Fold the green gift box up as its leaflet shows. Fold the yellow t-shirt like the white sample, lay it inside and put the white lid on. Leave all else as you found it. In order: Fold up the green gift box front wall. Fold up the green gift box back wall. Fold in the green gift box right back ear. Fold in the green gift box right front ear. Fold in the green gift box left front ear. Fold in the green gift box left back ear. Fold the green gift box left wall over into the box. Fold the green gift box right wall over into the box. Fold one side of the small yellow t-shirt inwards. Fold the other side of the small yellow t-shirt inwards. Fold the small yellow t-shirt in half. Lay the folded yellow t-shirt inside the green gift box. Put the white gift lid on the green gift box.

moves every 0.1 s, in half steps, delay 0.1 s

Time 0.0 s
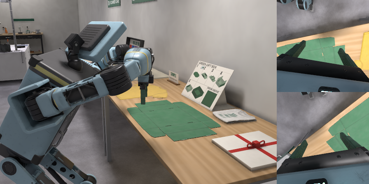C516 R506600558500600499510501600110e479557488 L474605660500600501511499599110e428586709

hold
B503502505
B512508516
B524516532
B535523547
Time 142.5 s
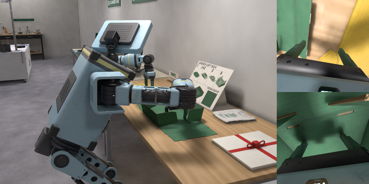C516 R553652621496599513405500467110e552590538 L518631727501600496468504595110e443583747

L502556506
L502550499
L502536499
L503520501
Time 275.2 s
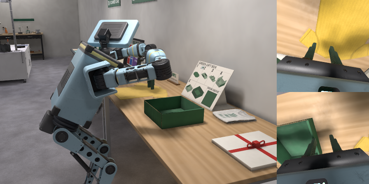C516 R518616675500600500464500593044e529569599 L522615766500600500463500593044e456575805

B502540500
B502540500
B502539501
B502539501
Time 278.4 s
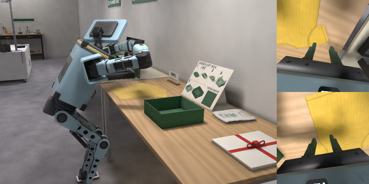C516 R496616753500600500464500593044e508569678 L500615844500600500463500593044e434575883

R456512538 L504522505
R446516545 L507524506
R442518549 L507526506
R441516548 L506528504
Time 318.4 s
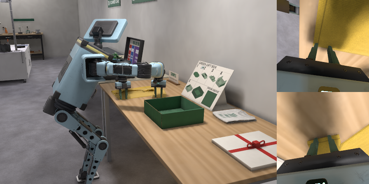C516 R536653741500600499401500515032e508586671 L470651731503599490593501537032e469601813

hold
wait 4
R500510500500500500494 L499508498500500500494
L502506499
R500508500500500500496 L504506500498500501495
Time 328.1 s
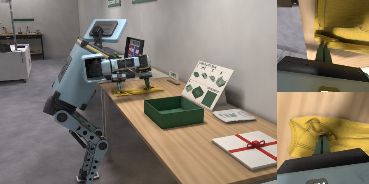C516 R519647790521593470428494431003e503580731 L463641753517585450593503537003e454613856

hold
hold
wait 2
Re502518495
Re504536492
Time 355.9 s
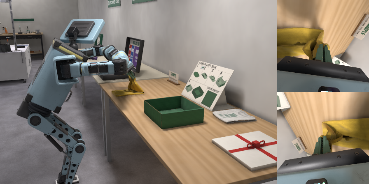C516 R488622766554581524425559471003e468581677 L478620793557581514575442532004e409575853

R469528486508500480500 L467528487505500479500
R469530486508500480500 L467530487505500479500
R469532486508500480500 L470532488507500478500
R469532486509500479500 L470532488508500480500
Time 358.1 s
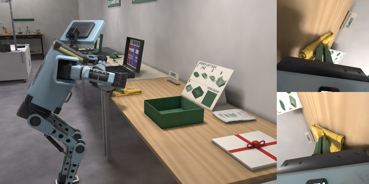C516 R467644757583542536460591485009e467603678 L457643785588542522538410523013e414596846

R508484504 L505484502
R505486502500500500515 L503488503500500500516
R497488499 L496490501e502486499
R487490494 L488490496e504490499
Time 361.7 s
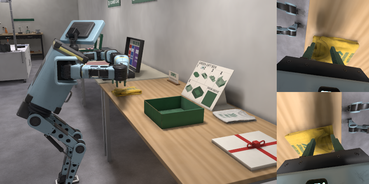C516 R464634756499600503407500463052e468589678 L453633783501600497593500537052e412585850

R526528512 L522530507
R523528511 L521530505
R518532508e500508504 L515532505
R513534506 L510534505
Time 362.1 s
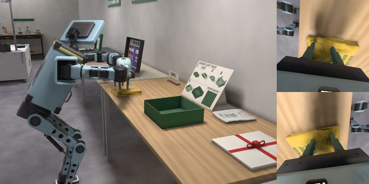C516 R469641758499600503407500463052e468592680 L458640784501600497593500537052e413588849

R507534502 L505534502
R503532501 L502530499
R500526500 L500524500
R500518500 L500518500
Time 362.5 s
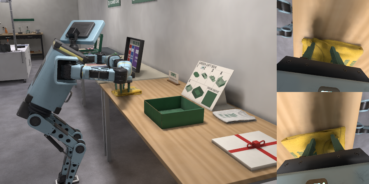C516 R471648759499600503407500463052e468595680 L459647784501600497593500537052e413592849

hold
R500504500 L500502500
R500502500
hold
hold
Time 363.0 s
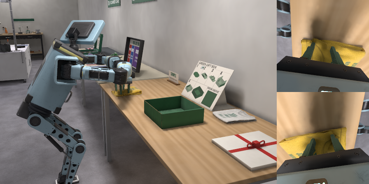C516 R471650759499600503407500463052e468596680 L459649784501600497593500537052e413593849

R500502500 L500502500
R500506500 L500504500
L500506500
R500506500 L500508500
R500506500
R500506500 L500506500
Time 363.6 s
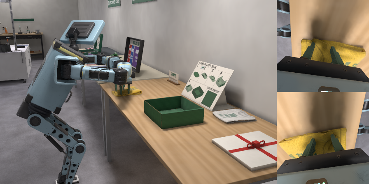C516 R471650759499600503407500463052e468597680 L459649784501600497593500537052e413594849

hold
hold
R500506500
L500506500
R500508500 L500508500
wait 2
R500508500 L500508500
hold
R503508501 L503508501
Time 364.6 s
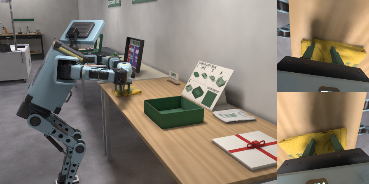C516 R471651759500600503407501463051e468597680 L459650784501600497593500537052e413594849

R504508500499500503495 L505510502500500500494
R504508500 L505508502
R504510500498500501496 L505508502500500500497
R505508502 L505510502
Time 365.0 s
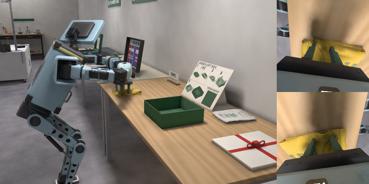C516 R472651759499600503407501463043e468597681 L460650785502600497593500537044e413594849

R504508500501500502495 L505508502501500502494
R505510502501500502500 L505508502
R504508500499500503496 L505510502500500500496
R504508500498500501500 L506510504
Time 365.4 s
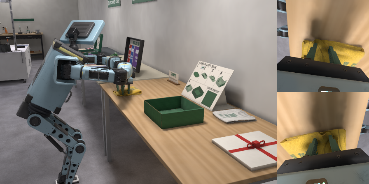C516 R473651760499600504407501463035e468597681 L461650785502600497593500537035e413594848

R505510502498500501495 L506508504500500500495
R507510502 L508508504
R506508500498500501496 L505510502501500502495
R506510500 L505510502
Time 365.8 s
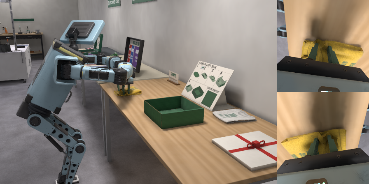C516 R473651760499600503407501463028e468597682 L462650785502600496593500537027e413594848

R505510502501500502495 L506510504500500500495
R507508502 L508510504
R506510500498500501495 L508510504500500500495
R507510502 L506508504
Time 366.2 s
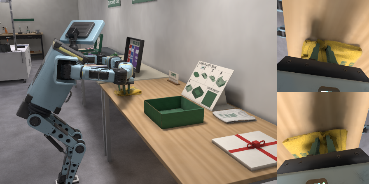C516 R474651760499600504407500463019e468597682 L463650785502600496593500536021e413594848

R507510502500500500495 L506510504501500502493
R507510502 L508510504
R506510500498500501495 L506510504502500499494
hold
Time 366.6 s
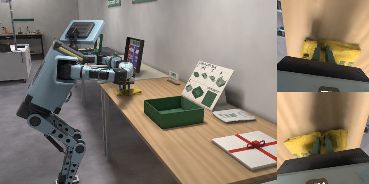C516 R475651761499600504407501463012e468597682 L463649786501600496593500536014e414594847

R503510501500500500494 L503510503500498500493
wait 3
L501510504
hold
hold
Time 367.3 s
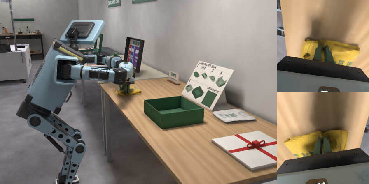C516 R475651761499600503407501463006e468597683 L464649786502600496593500537011e413594848

hold
hold
R502508499
hold
L501508502
R502510499
hold
hold
hold
R502508499
hold
hold
hold
hold
R502510499
hold
hold
R502508499
hold
hold
hold
hold
R502510499
hold
hold
R502508499
hold
hold
hold
hold
hold
R502510499
hold
hold
R502508499
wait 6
R502510499
hold
hold
R502508499
hold
hold
hold
hold
L501508504
R502510499
hold
R502508499
hold
hold
R504504500 L503504501
R504498500 L503498503
R504490500 L505490502
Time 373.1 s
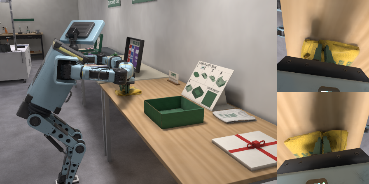C516 R475650761499600503407500463006e468597683 L464649786502600496593500537010e414594848

R505482502 L505482502
R507474502500500500490 L508476504
R508470504 L508470505
R510468505 L510468503
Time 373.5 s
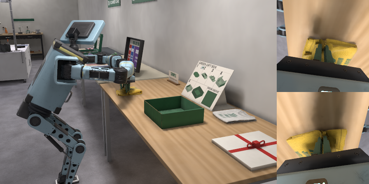C516 R476647761499600503407500463006e468595683 L465645786502600496593500537010e414592847

R510468505 L510468503
R510472503 L510472505
R508478504 L508478504
R503488503 L504488500
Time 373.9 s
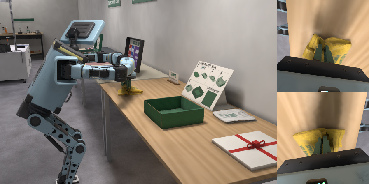C516 R479639762499600503407500463005e468591685 L467638787502600496593500537010e415588847

R500496500
hold
hold
R497506499 L495506498
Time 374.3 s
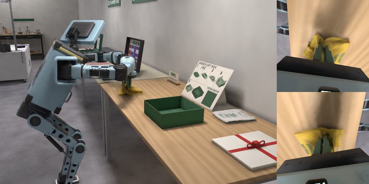C516 R479638762499600503407500463005e468591685 L468637787501600496593500537010e415588846

R492512496 L490512495
R490522495 L488522496500502500500
R490528497 L490530495
R490532497 L490532497
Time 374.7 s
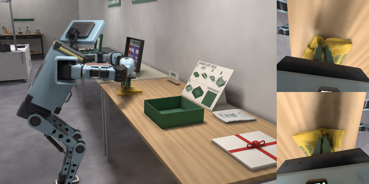C516 R477642761499600503407500463005e468592684 L466640787502600496593500536010e414590847

R490532497 L492530496e497510503
R492528496 L493526498e497506503
R497522497 L496522500
R497516499 L497518499
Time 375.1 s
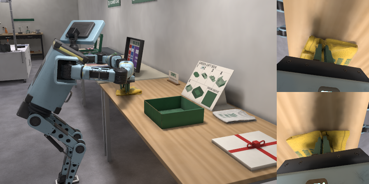C516 R476648761499600503407500463005e468596683 L464646786502600497593500536010e414592847

R497512499 L497514499
R495506498496500508500
R490502497495498515511e500496506
R488500496495498515500
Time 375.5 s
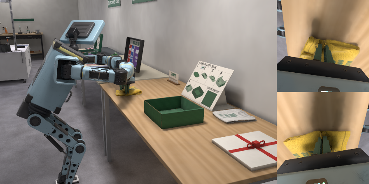C516 R475650760495600502407496463005e468597683 L464648786502600496593500536010e414594848

R487498494494500513521
R485496495497500510500
R485498493498500507517
R485498493
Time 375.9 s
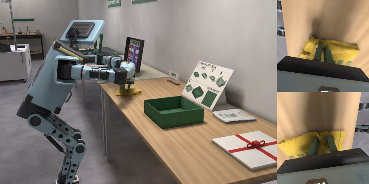C516 R471649759487599499408487463037e468597684 L464648786502600496593500536010e414594848

R487498494500500500516
R492500496500500500500
hold
hold
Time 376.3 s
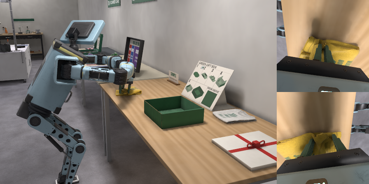C516 R469649758486599499408487463060e468597683 L464648786502600496593500536010e414594848

hold
R500500500
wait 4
R501504502503500490500
R499508503508502480500
R498512501508502476500
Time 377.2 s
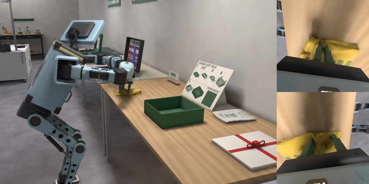C516 R469649758489599500408489463060e468597682 L464648786502600496593500536010e414594848

R500514500507500478500
R501508502506500487500
hold
R500502500500500500500
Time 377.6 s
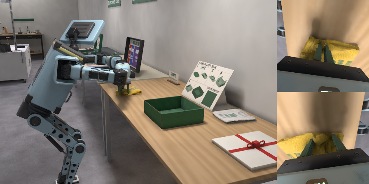C516 R469651759504600505407506464060e468598679 L464648786502600496593500536010e414594848

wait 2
R500504500
R500508500
hold
R501506502
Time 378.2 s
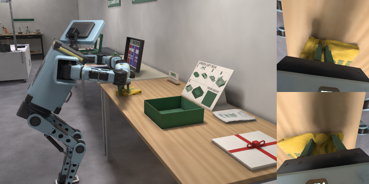C516 R469651759504600505407506464060e467598679 L464648786502600496593499536010e414594848

R501508502
hold
R500508500
R500510500
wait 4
R503510501
R505510502500500500492
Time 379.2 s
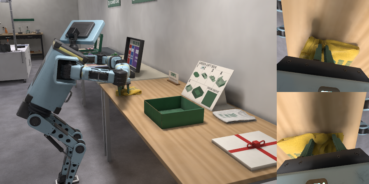C516 R469651759505600506407506464060e467598679 L464648786502600496593499536010e414594848

R507508502499500498500
R507510502499500498490
R505510502
R505508502500500500496
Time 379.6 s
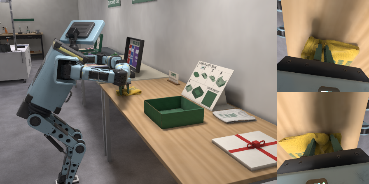C516 R470652759506600506407508464048e468598679 L464648786502600496593499536010e414594848

R507510502
R507510502499500498494
R507508502
R505510502500500500495
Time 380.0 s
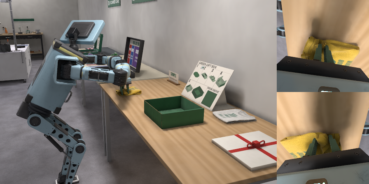C516 R471651760508600506407509464038e468598680 L464648786502600496593499536010e414594848

R507510502501500497500
R507510502501500497494
R509510501501500497500
R507510502499500498494
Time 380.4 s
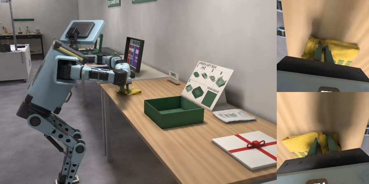C516 R472651760510599507408512464029e468598679 L464648786502600496593499536010e414594848

R507508502
R507510502500500500494
R509510501
R509508501500500500492
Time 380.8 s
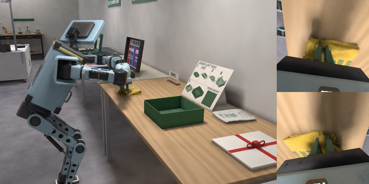C516 R473651761511599508408513463020e468598680 L464648786502600496593499536010e414594848

R509508501
R507510502498500501492
R506510500
hold
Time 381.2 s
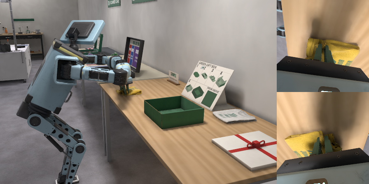C516 R474651761511599508408513463012e468598680 L464648786502600496593499536010e414594848

hold
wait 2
R504496499499502503500 L503492501
R506480498497502503500 L507478502499498503500
R511464500497500503500 L512462504
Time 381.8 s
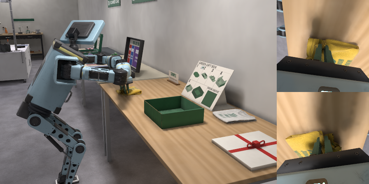C516 R475650761510599507407512464012e468597680 L464647786502600496593500537010e414593848

R513450506498500505500 L515448505
R515444507498500505500 L517446506
R518444508 L521446509
R522446509499500503500 L522448509
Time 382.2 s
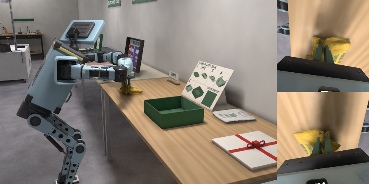C516 R478639762507600505407508464011e468593683 L467636787501600496593501537010e415589847

R522448509499500503500 L525448510e507466489
R525450510499500503500 L525450510
R525448510499500503500 L523450511502500499500
R522448509e497464516 L520450508501500497500
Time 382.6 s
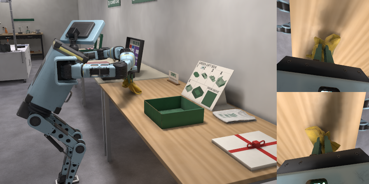C516 R484626764504600504407506464011e468585688 L473623790501600496593501537010e416580843

R518446508501500497500 L517448506502500495500
R513444506 L515444505502500493500
R510444505500500496500 L510444505504500492500
R508442504502500495500 L508444504504500492500
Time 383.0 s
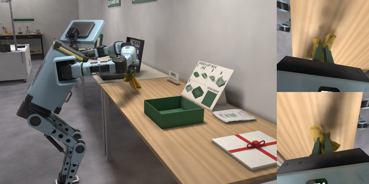C516 R487614766506600505407508464011e467578690 L477611791505600498593496537010e417574842

R504442500502500495500 L505444502502500493500
R504442500502500495500 L503444501502500493500
R503444501502500493500e492464503 L502444499502500493500e497464492
R501446502e491454499 L502448499502500495500e495464491
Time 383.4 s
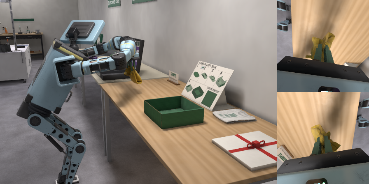C516 R488603766510599507407512464011e467573691 L477600791510599499592491537010e416570841

R500452500500500496500e489454500 L500454500502500495500
R500462500e491466499 L500464500502500495500
R500476500501500497500 L501474502
R500486500 L503486501
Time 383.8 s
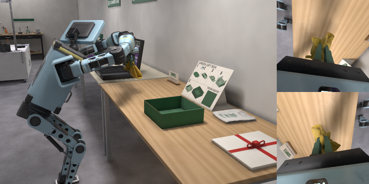C516 R488593766513599507408515464011e465564691 L477591791514599501592487537009e415563839

hold
hold
hold
hold
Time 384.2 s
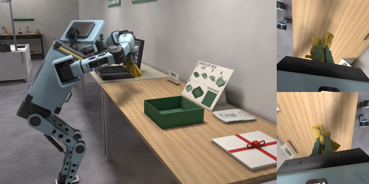C516 R488592766513599508408515464011e465563691 L478590791514599501592487537009e415562839

hold
hold
hold
hold
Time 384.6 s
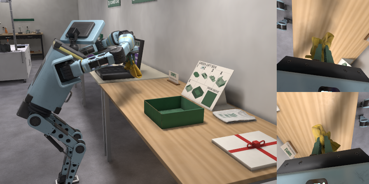C516 R488592766513599508408515464011e465563691 L478590791514599501592487537009e415562839

hold
hold
hold
hold
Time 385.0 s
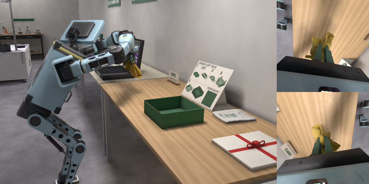C516 R488592766513599508408515464011e465563691 L478590791514599501592487537009e415562839

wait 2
B500499500
B501496500
R502500499 B501494500
B501492500
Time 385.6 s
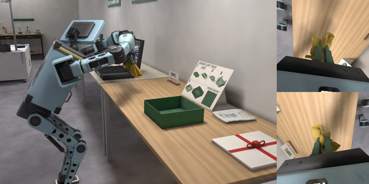C516 R488592765514599507408515464011e465563691 L478590791514599500592487537009e416562838

B502490500
B503487500
B503485500
B503483500
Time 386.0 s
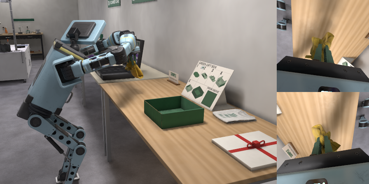C516 R492592760513599508408515464011e468563685 L481590785514599501592487537009e419562833

B504482501
B505480501
L500500500 B505477500
B505475500
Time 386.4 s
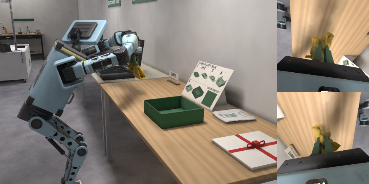C516 R495592754513599508408515464011e471563680 L485590779514599500592487537009e422562827

B505474500
B505473500
B506471500
R500500500 B507469501
